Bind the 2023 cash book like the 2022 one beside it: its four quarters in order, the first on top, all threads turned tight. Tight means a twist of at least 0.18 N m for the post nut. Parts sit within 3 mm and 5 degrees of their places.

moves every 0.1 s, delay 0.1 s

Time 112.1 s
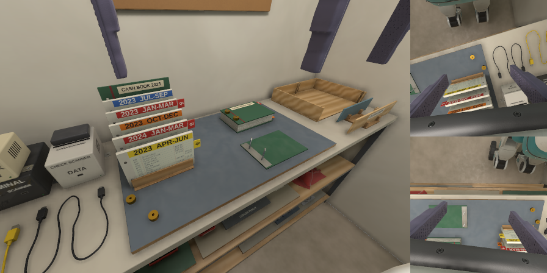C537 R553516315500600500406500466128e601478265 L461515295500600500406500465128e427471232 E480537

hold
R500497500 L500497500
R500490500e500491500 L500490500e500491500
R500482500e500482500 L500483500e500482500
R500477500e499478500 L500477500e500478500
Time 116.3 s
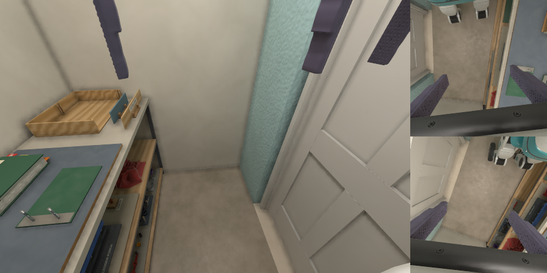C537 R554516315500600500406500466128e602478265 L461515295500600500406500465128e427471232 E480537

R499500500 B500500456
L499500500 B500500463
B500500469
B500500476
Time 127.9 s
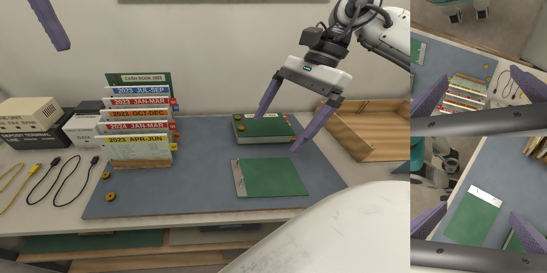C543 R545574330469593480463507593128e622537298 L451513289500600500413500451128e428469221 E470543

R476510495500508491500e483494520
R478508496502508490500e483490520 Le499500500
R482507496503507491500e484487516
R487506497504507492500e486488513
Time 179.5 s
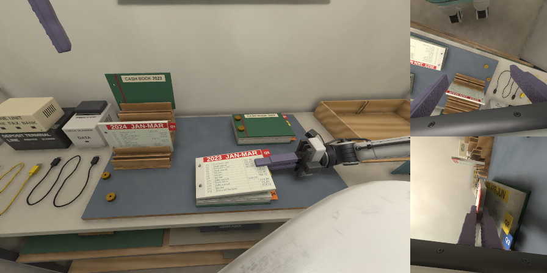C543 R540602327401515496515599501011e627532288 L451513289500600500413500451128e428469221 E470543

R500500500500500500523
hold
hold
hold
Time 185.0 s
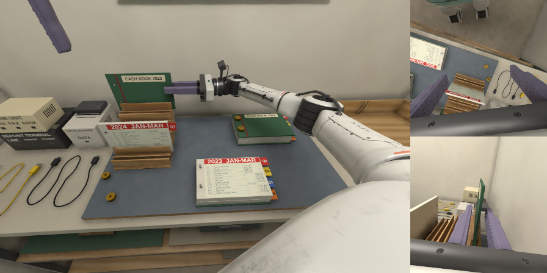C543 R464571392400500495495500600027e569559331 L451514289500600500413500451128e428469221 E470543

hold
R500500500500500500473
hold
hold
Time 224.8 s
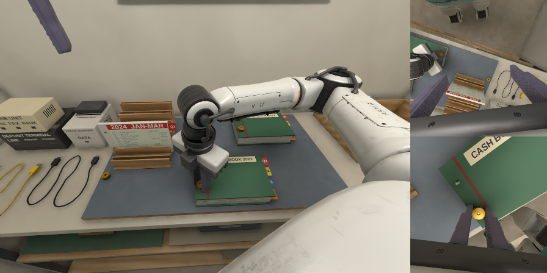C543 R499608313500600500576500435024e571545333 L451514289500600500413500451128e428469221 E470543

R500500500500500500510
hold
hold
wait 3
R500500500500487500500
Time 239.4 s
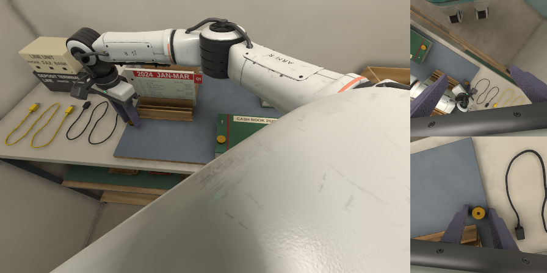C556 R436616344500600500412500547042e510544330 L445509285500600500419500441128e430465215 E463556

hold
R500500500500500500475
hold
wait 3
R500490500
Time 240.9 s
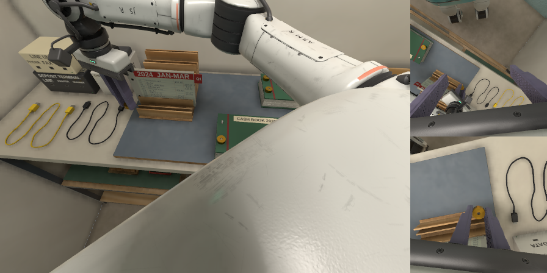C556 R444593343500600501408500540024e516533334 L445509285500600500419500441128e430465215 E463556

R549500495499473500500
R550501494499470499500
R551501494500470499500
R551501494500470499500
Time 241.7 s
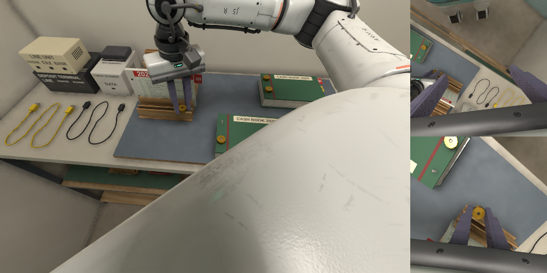C556 R487593338499600500410499456024e560535343 L445509285500600500419500441128e430465215 E463556

R550501494500470499500
R544501495499470499500
R536501496499471499500
R523505498500476499500e522498491
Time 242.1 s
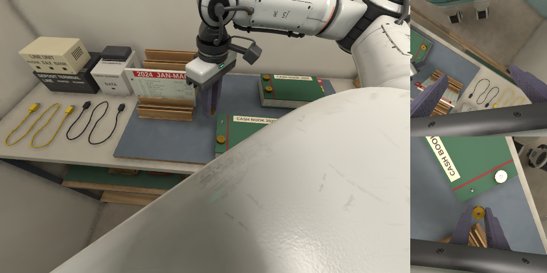C556 R508593336499600500439499420024e581536339 L445509285500600500419500441128e430465215 E463556

R512508499500483499500
R504506500500491500500
hold
R500500500
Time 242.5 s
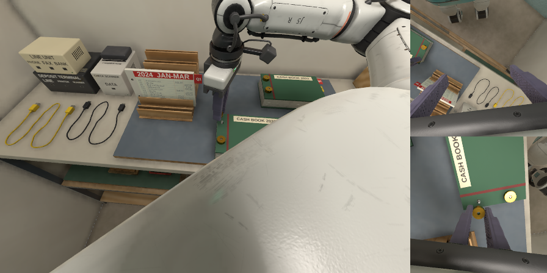C556 R513596336499600500458500409024e588536336 L445509285500600500419500441128e430465215 E463556

hold
R501501500
R504505499
R507510497
R507511497
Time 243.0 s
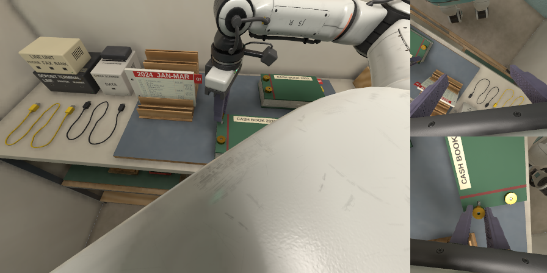C556 R514598335499600500458500409024e589536335 L445509285500600500419500441128e430465215 E463556

R505511498
R502509499
R501507499500504500500
R500504499500524500500
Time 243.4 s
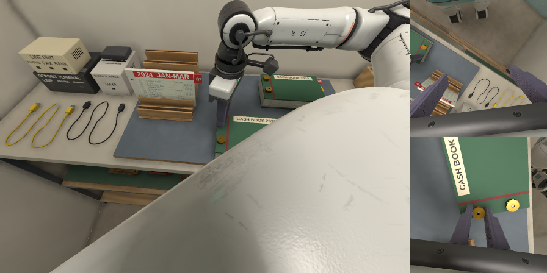C556 R516602334499600500457500410024e591538334 L445509285500600500419500441128e430465215 E463556

R500502500500546500500
R500500500500556500500
R500500499500557499500
R500500499499557500500e498496501
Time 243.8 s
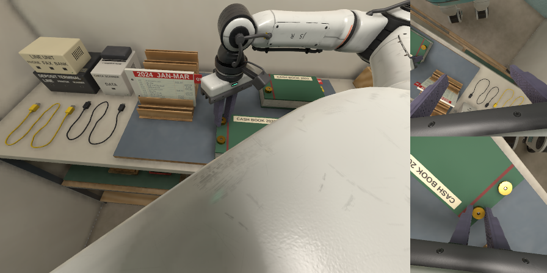C556 R516603334500600500410500457024e591539334 L445509285500600500419500441128e430465215 E463556

R500500499499557500500
R500500500500558500500
R499500500500558500500
R499500500499557500500
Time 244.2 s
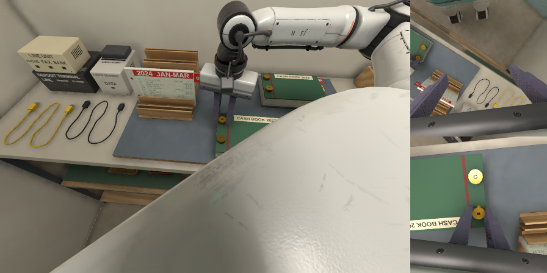C556 R516602334500600500410500543024e591537334 L445508285500600500419500441128e430465215 E463556

R499500500500557500500
R499500500500558500500
R499500500500558500500
R499500500500557500500e501498500
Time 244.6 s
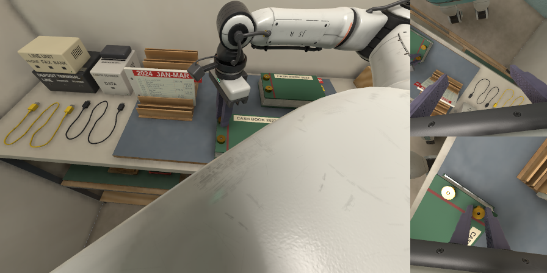C556 R515602334500600500475500597024e590538334 L445509285500600500419500441128e430465215 E463556

R499500500500557500500
R499500500500557500500
R499500501500557500500
R499500501500558500500
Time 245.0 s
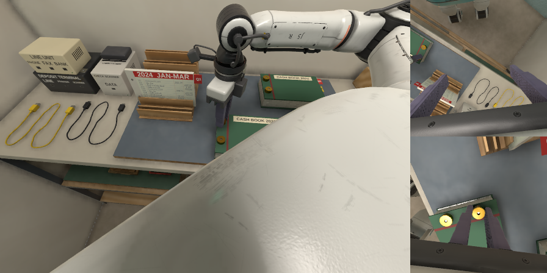C556 R515603334500600500558500581024e590539334 L445510285500600500419500441128e430465215 E463556

R499500501500558500500e502498500
R500500501500557500500
R500500501500557500500
R500501501500558500500
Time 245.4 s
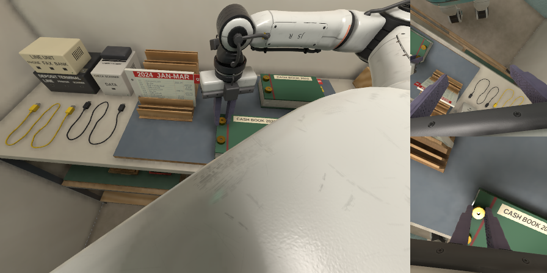C556 R516603334500600500600500507024e591539334 L445510285500600500419500441128e430465215 E463556

R500501501500558500500
R500501501500558500500e500498500
R500501500500554500500
R500501500500533500500
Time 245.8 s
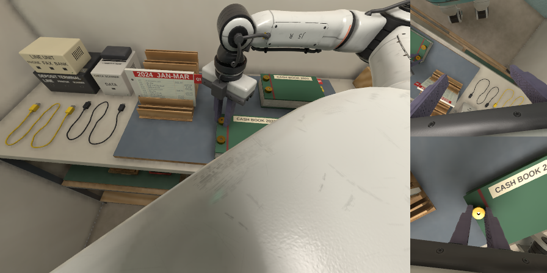C556 R516603335500600500569500428024e591539334 L445509285500600500420500441128e430465215 E463556

R500500501500511500500
hold
hold
R500501501500500500510
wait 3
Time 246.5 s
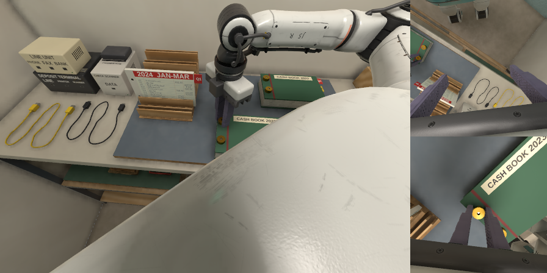C556 R516603335500600500554500416024e591539334 L445509285500600500419500441128e430465215 E463556

hold
hold
R500500499500487500500
R500499499500463500500
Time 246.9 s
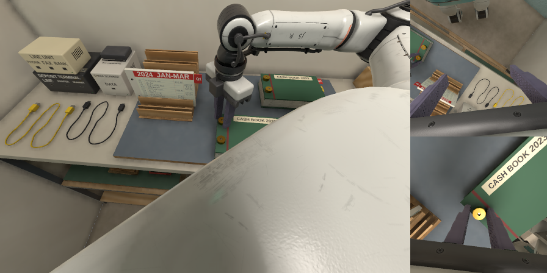C556 R516603335500600500554500416034e591539334 L445509285500600500419500441128e430465215 E463556

R500499500500448500500
R500500500500443500500
R500501500500442500500e501498500
R500500500500443500500
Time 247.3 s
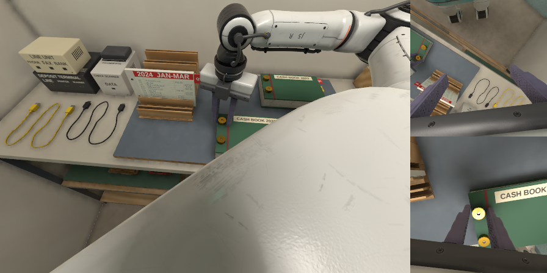C556 R516603335500600500595500470034e591539334 L445509285500600500419500441128e430465215 E463556

R500500500500443501500
R500500500500442501500
R500500500500443500500
R500500499500443500500e498497501
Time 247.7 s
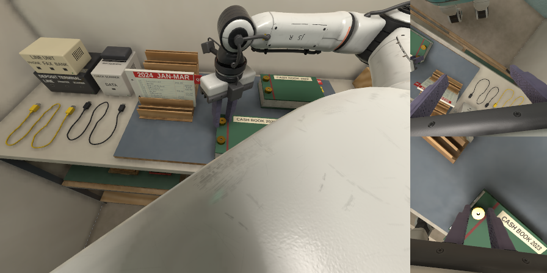C556 R516604335500600500584501554034e591539334 L445510285500600500419500441128e430465215 E463556

R500500500500442500500
R500500500500443501500
R500500500500443501500
R500500500500442500500
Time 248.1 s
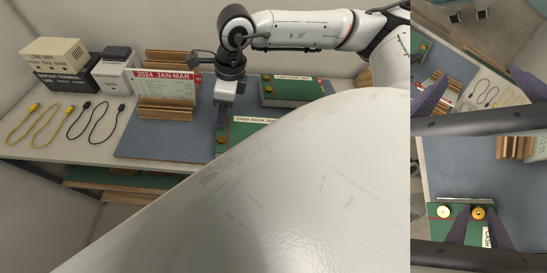C556 R516603334500600500512500599034e591538334 L445509285500600500419500441128e430465215 E463556

R500500500501442500500
R499500500500443500500e499497501
R500500500500443500500
R500500500500443500500
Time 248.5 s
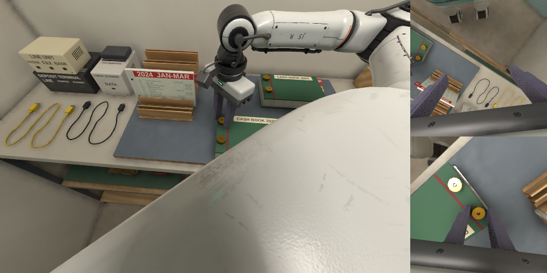C556 R515603334500600500431500572034e591538334 L445509285500600500419500441128e430465215 E463556

R500500500500443500500
R500500500500443500500
R500500500500442500500
R500500500500442500500e501498500
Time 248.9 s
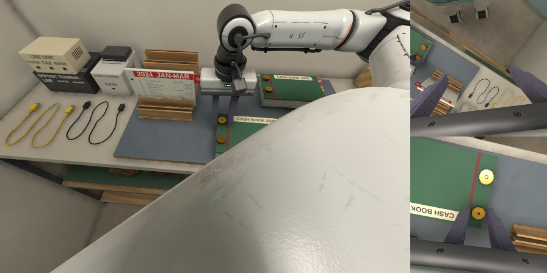C556 R515603334500600500400500493034e591539334 L445509285500600500419500441128e430465215 E463556

R500500500500443500500
R500500500500443500500
R500500500500456500466
R500500500500479500500
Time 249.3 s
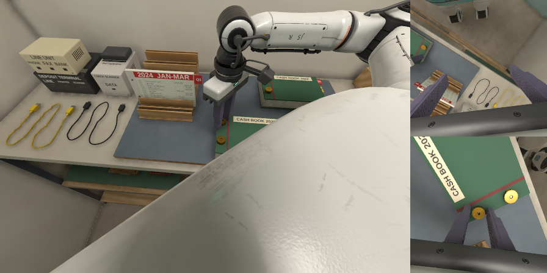C556 R516604334500600500442500419034e591539334 L445510285500600500419500441128e430465215 E463556

hold
hold
hold
hold
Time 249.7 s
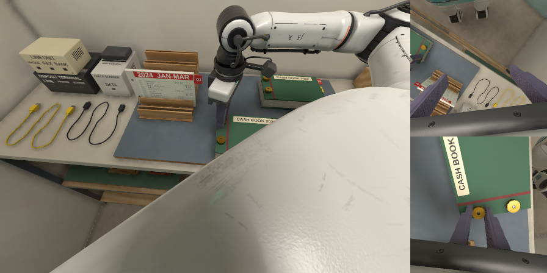C556 R516604334500600500458500409025e591539334 L445510285500600500419500441128e430465215 E463556

R500500500500513500500
R500500500500536500500
R500500500500552500500e501498500
R500500500500557500500
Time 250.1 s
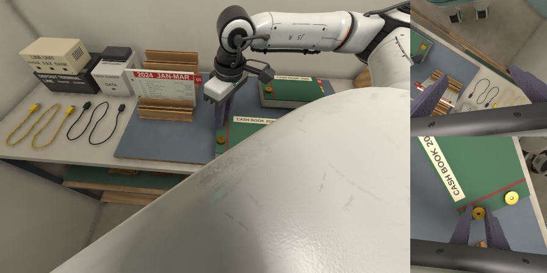C556 R515603334500600500428500430025e591539334 L445510285500600500420500441128e430465215 E463556

R500500500500558500500
R500500500500557500500
R500500500500557500500
R499500500500558500500e498497501
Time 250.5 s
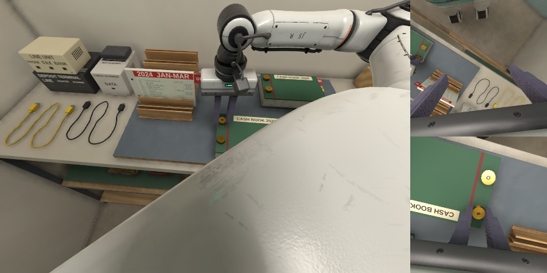C556 R516603334500600500401500510025e591538334 L445509285500600500419500441128e430465215 E463556

R499500500500558500500
R499500500500557500500
R499500500500557500500
R499500500500557500500
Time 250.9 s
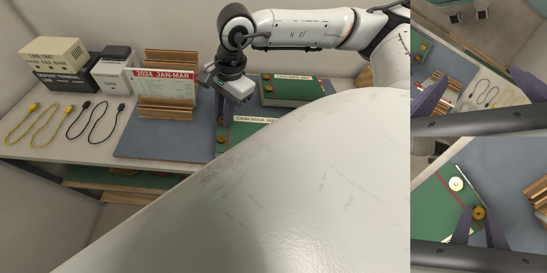C556 R515603334500600500445500583025e591538334 L445509285500600500419500441128e430465215 E463556

R499500500500558500500
R499500500500558500500e501499500
R499500500500557500500
R499500500500557500500
